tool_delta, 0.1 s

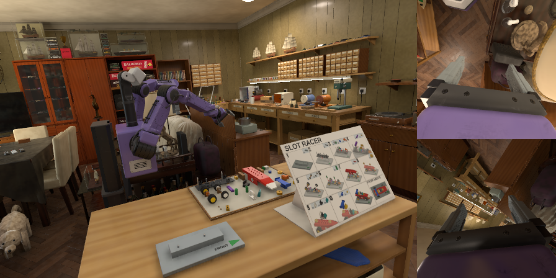R 107 261 1540, 56 45 69, -73 66 16, 94. L -274 205 1782, 0 100 0, -40 0 92, 94. Base. Camera 492, -2 24 97, 100 9 0

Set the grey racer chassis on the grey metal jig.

R574474482483505513500 L500499500 B500500500
